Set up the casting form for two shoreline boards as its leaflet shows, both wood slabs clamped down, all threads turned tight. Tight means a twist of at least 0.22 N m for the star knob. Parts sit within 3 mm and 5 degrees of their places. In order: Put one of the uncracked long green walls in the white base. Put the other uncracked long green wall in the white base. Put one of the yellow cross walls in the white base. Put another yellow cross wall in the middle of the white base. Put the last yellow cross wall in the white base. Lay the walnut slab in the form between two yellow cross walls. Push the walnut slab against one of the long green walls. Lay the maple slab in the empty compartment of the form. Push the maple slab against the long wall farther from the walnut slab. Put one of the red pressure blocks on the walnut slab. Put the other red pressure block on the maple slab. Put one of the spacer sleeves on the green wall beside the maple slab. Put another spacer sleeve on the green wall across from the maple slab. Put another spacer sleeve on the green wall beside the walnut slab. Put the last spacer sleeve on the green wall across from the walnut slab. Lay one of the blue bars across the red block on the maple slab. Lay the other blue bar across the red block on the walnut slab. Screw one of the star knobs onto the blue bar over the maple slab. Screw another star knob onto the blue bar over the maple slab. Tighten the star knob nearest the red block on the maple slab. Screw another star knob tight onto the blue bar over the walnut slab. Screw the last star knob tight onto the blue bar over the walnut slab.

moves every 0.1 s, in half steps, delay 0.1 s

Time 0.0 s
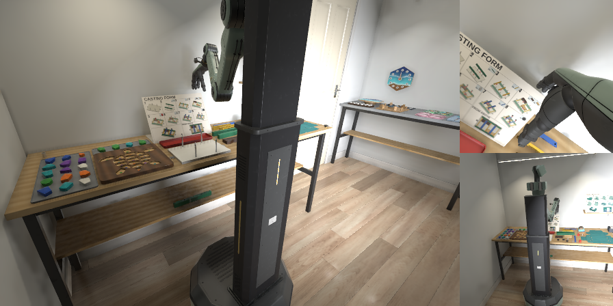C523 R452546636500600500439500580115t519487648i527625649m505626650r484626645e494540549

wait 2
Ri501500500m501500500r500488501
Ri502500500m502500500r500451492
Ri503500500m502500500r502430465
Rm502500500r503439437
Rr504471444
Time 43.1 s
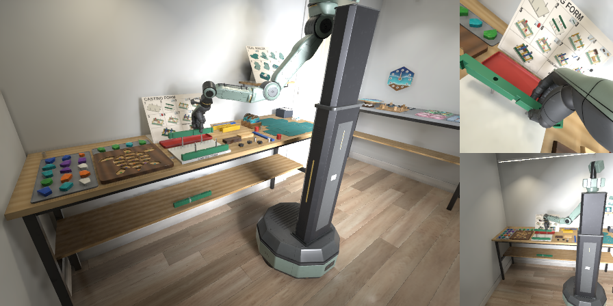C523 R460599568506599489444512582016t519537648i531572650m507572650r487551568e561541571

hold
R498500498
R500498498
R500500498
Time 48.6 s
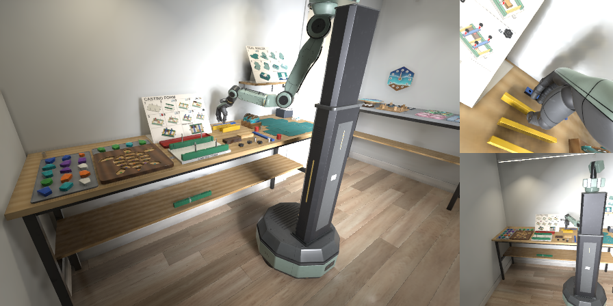C523 R491608658498600503445496583031t520531648i531581650m508581649r487548580e591557599

hold
hold
hold
R500512500t500503500i500497500m500497500
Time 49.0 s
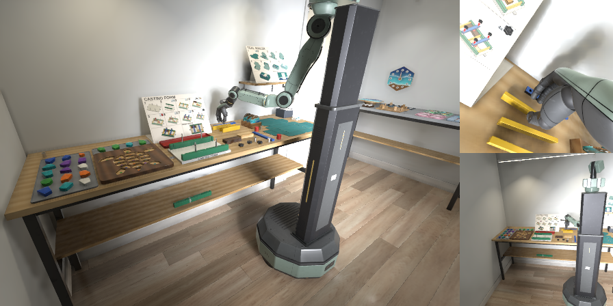C523 R491608658498600504445496583031t520531648i531581650m508581649r487548580e591557599

R500522500t500504500i500496500m500496500
R500524500t500504500i500496500
R500520500t500504500i500495500m500496500
R500516500500502502500t500503500i500495500m500496500
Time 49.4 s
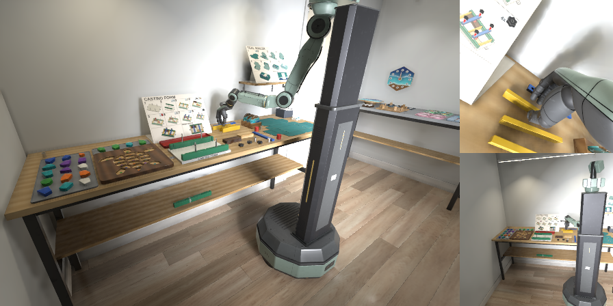C523 R491613658498600504445496583024t520535648i531577650m508578649r487548580e591557599

R500514500t500503500i500495500m500496500
R500512500t500503500i500495500m500496500
R500508500t499504500i500495500m500496500
R500506500i500495500m500496500
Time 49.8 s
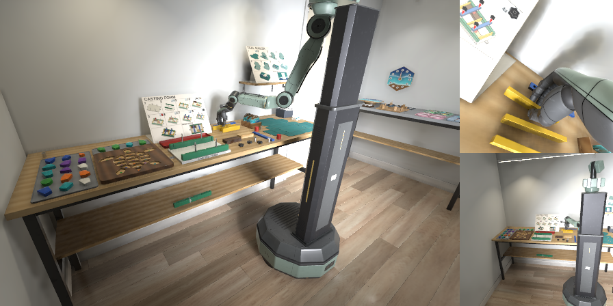C523 R491616658497600504446495584014t520538648i531571650m508573649r487548580e591557599

R500504500t500504500i500495500m500496500
Rt500504500i500495500m500496500
Rt500499500i500499500m500496500
Ri500500499m500495500
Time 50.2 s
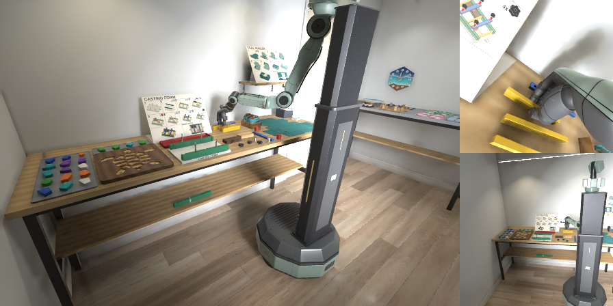C523 R490616658497600504446495584007t519541649i531567651m508568650r487548580e591557599

R500498500t501507498i499495498m500498499r500500499
R499480496500498500500t502516496i498492498m500497498r500500497
R500460488500494500500t502521493i498490497m499495496r500500496
R499448465500484500500t502519494
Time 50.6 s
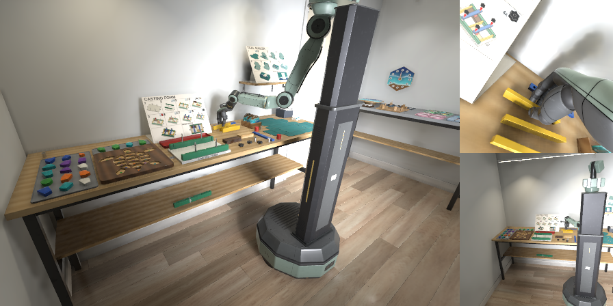C523 R490613657497600504444495583005t519542648i531566650m508567650r487548578e592557599

R499446443500472500500i498490496m499492496r500500496
R498462429500466500500
R498480425500466498500r500500497
R498492425500464498500r500501497
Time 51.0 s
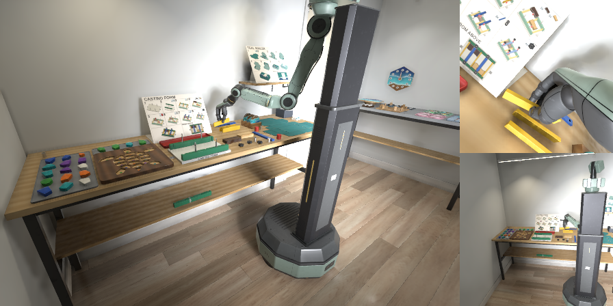C523 R490604642497600504426495567005t519543648i531565650m508567649r487548573e598559594

R498496425498464500500
R500498425498464500500i498490496r500501497
R498498425500464500500
R497498423498464500500r500501497
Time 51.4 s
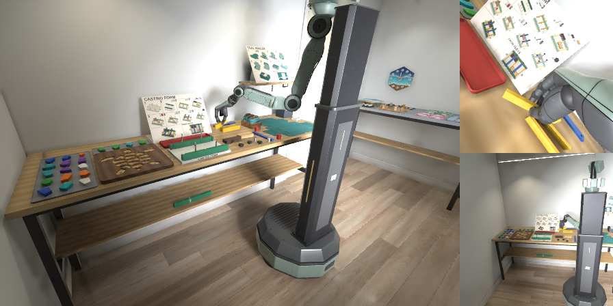C523 R490603627496600503412495547005t519543648i531565650m508567649r487549570e602560592

R498496425498466500500
R498498425498466500500
R498498425498464500500r500502499
R498498425498464500500
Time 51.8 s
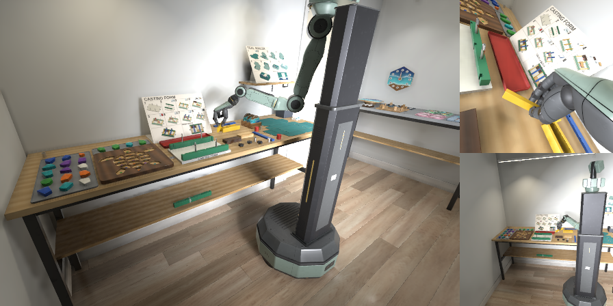C523 R489602608495600502402495518005t519543648i531565650m508567649r487551568e605561589

R497498423498464500500
R498498425498464498500
R498498425500464498500
R498496425500464500500
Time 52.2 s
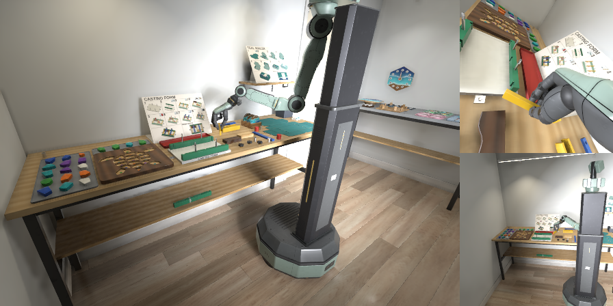C523 R489602593495600500400495494005t519543648i531565650m508567649r487552567e605561588

R498496425498464500500
R498496425498466500500
R498498425498466500500
R498502425498464498500
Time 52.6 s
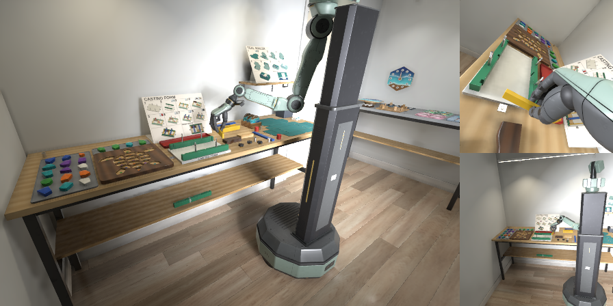C523 R488601576495600499406495467005t519543648i531565650m508567649r487552567e603560587

R496504427498466498500
R497508444498474500500
R499512462498482500500
R500508478498490500500
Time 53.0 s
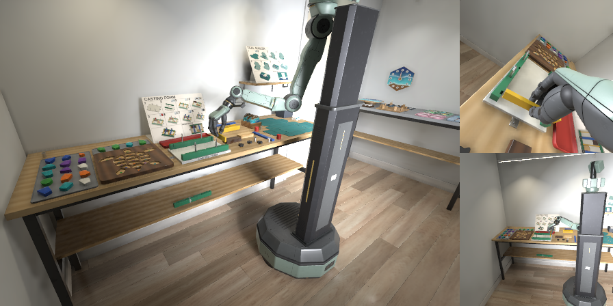C523 R488602562496600498415496447005t519543648i531565650m508567649r487552567e598560585

R498504492500496500500
R500502498500498500500
hold
hold
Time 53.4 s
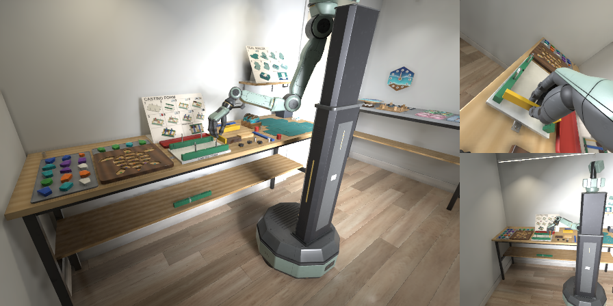C523 R488603560496600498418495444005t519543648i531565650m508567649r487552567e597559585

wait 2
R498500500496504499500t504518495i497489496
R498502500494510499500
R498502502494510499500
R500502500496506499500
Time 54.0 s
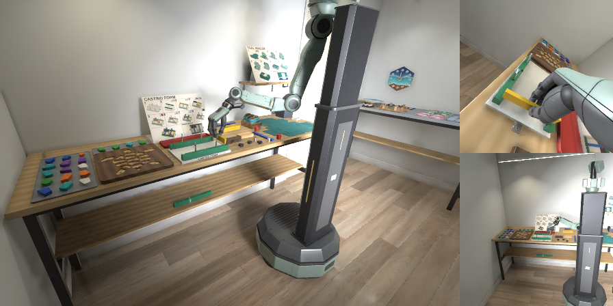C523 R487604560496600495415494448005t519543649i530566650m508567649r487552567e598559585

R500506500
R500510500
R500508502
R502504502
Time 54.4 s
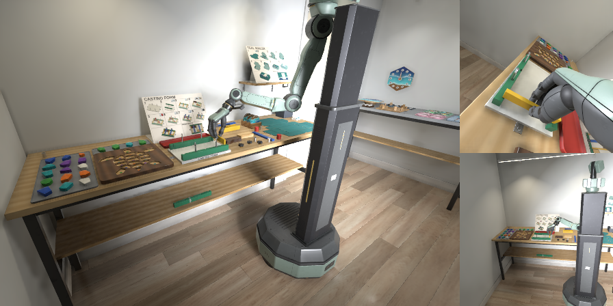C523 R487605560497600493414494449005t519543649i530566650m508567649r487552567e598559585

R500502500
R495502497
R498504498
R500506502
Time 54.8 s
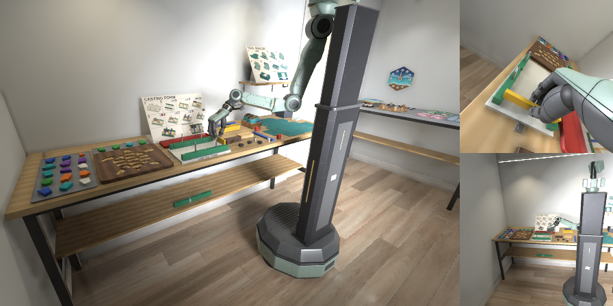C523 R487606560497600493414494449005t519543649i530565650m508567649r487552567e598559585

hold
hold
hold
R500496500498500498500
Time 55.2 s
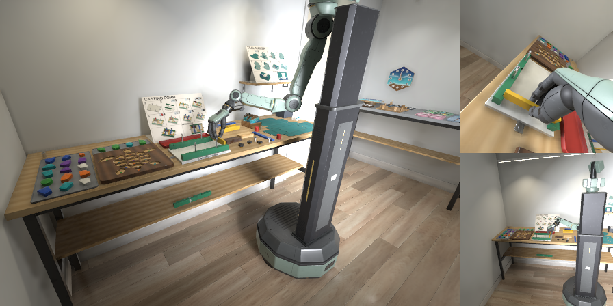C523 R487607560497600493414494449005t519543649i530565650m508567649r487552567e598559585

R500496500495500497500
R500496500495500497500
R500496500495500497500
R498496502
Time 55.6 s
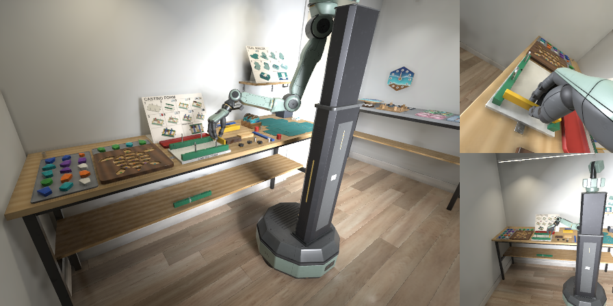C523 R487606560499599490414494449005t519543649i530565650m508567649r487552567e597559585

hold
R500500500
R500500498
R500500498
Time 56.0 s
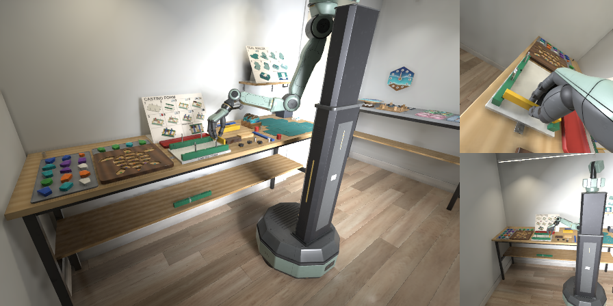C523 R487606560499599490414494449005t519543649i530565650m508567649r487552567e596559585

Ri498488495m500493497
R502500498
R504500497
R504500499
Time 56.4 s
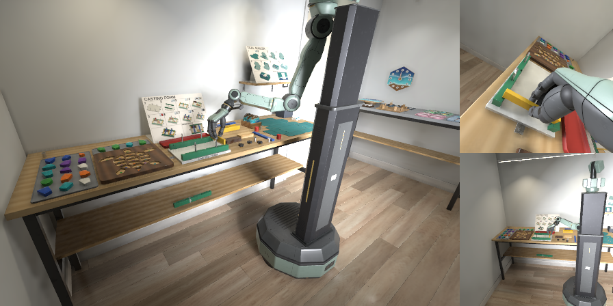C523 R487606560499599490414494449005t519542649i531565650m508567650r487552567e596559585

R502500502
hold
R501500504
R499500504
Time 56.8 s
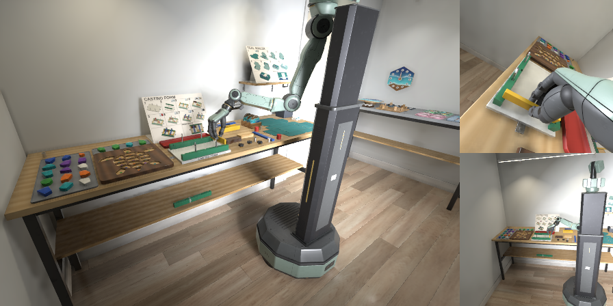C523 R487606560499599490414494449005t519542649i531565650m508567650r487552567e597559585

hold
R498498500
hold
R500500498
hold
R500504498
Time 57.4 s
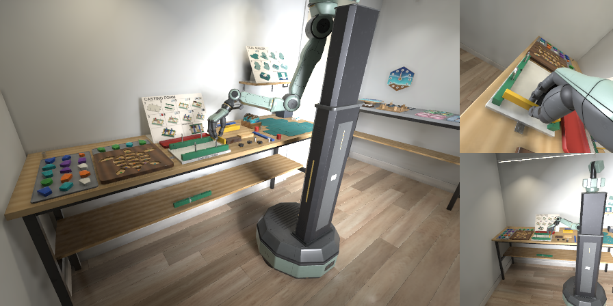C523 R487606560499599490414494449005t519542649i531565650m508567650r487552567e597559585

R500508500
hold
hold
hold
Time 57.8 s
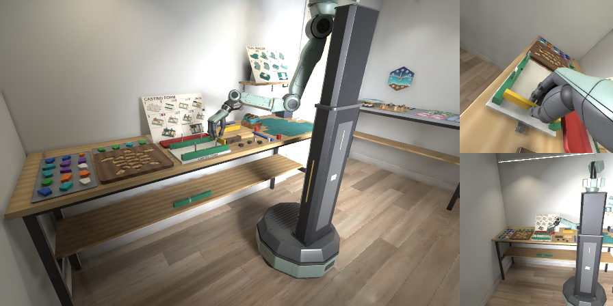C523 R487607560500599490414494449005t519542649i531565650m508567650r487552567e597559585

R500494498504500501500
R500490498508500500500
R498494500506500501500
hold
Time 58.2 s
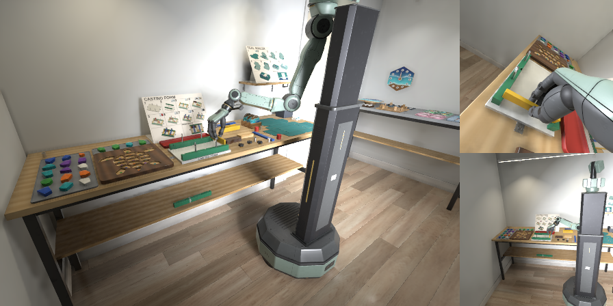C523 R487606560499600493414496449005t519542649i531565650m508567650r487552567e597559585

R498500500
R498500498
hold
R499500496
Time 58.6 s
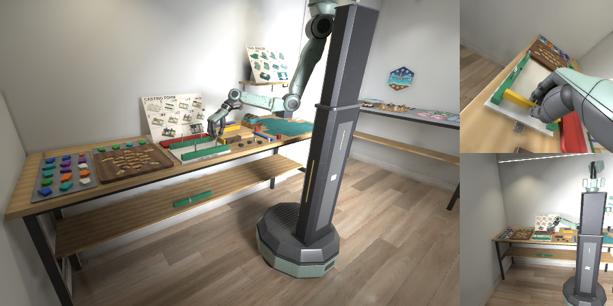C523 R487606560499600494414496449005t519542649i531565650m508567650r487552567e596559585

R501500496
R504500497
R504498499500500500500
hold
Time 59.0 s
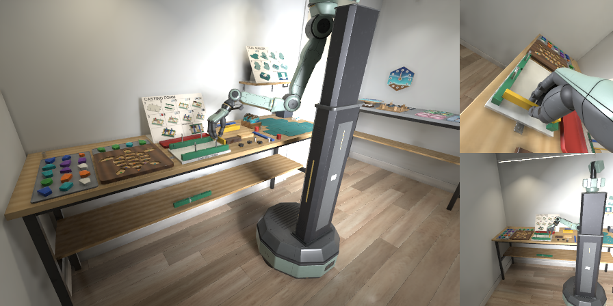C523 R487606560499600494414496449005t519542649i531565650m508567650r487552567e597559585

R503500504
hold
R499500504
hold
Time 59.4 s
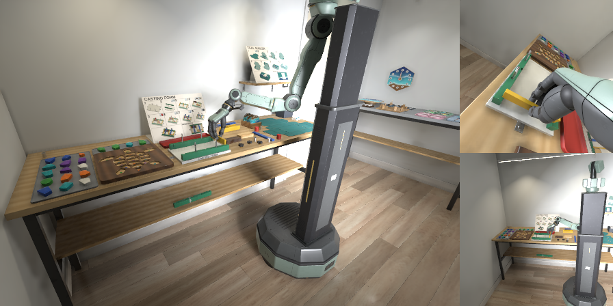C523 R487606560499600494414496449005t519542649i531565650m508567650r487552567e597559585

R496500503
R496500501
R500498498
R501500496
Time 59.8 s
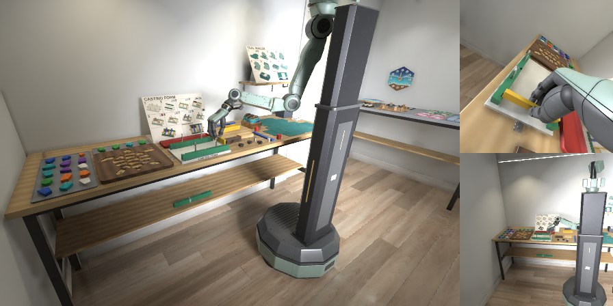C523 R487606560499600494414496449005t519542649i531565650m508567650r487552567e596559585

R502504498
R500506500
R500506500
hold
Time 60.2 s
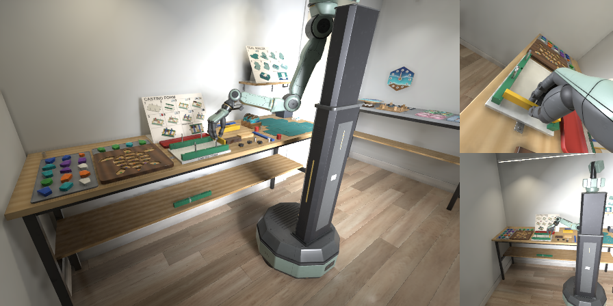C523 R487607560499600494414496449005t519542649i531565650m508567650r487552567e597559585

hold
hold
R500514500502500498500
R498526500501500496500
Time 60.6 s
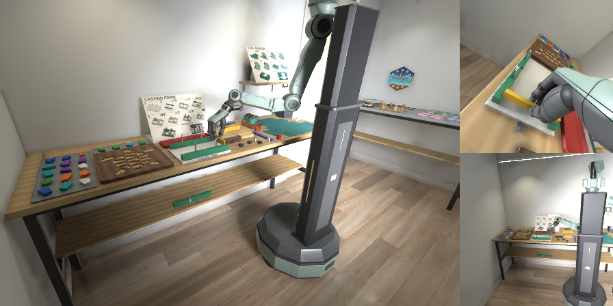C523 R487608560500600494414497449005t519542649i531565650m508567650r487552567e596559585

R498526500
R500518500
R502510500
R502506500
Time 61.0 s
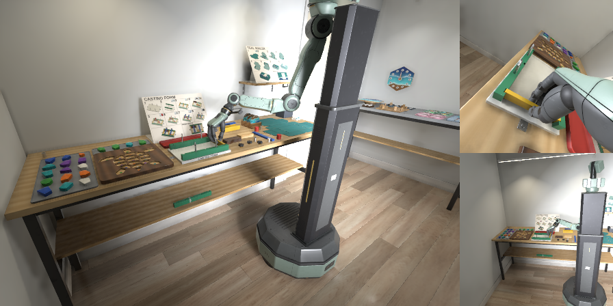C523 R487613560501600494414498449005t519542649i531565650m508567650r487552567e596559585

hold
Rt505518494m499494498
hold
hold
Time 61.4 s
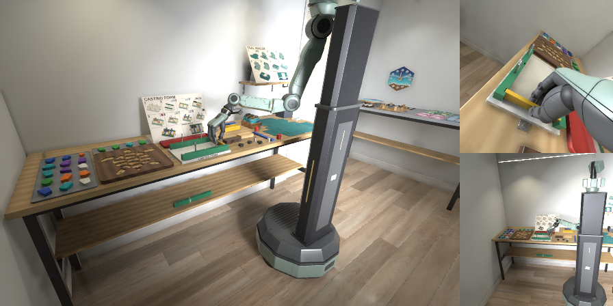C523 R487613560501600494414498449005t519542649i531565650m508567650r487552567e596559585

R500502500t502509497i498494498m500497499
R500500500t499500500i500499500m501500500
Rt500499500i500501500m500501500
hold
Rt501500500i500501500m500501500
Rt500499500i500501500m500502500
Rt500496499i500506499m500505499r500500501
R500496500t500492499i500512499m500508499r500498505
R501480504500502500500m500508500r500498506
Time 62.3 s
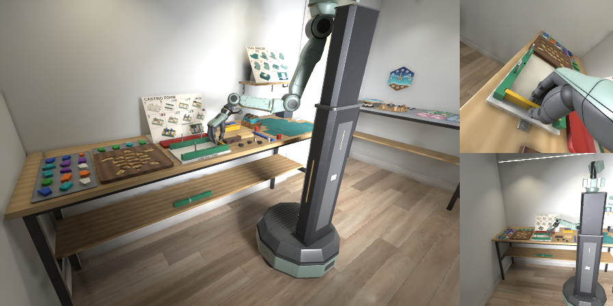C523 R487613560501600494414498449011t519539649i531568650m508570650r487552567e596559585

R502462512500506500500t500496500r500499506
R507452533500514500500r500499507
R511452557502524502500t500501500m500501500r500499506
R512468573502530502500
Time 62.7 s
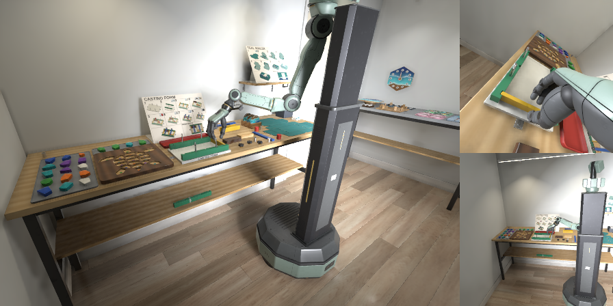C523 R487605564500600494411498454027t519532648i531579649m508578650r487550575e597559585

R513486579500534500500i499500500r500499502
R514498581500534500500
R513504579502534500500
R513506579504534499500
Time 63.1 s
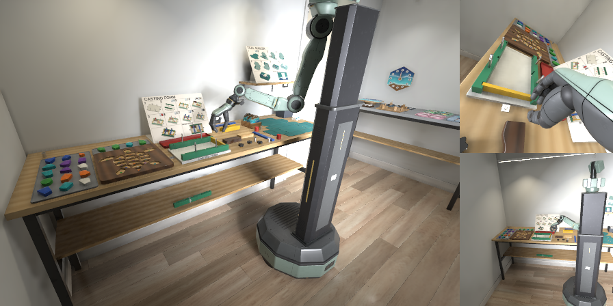C523 R490601581498600495403497478026t519533648i531579649m508579650r487548579e604561587

R513504579504534501500
R513506579502534502500
R513506579502534500500
R514504581502534500500
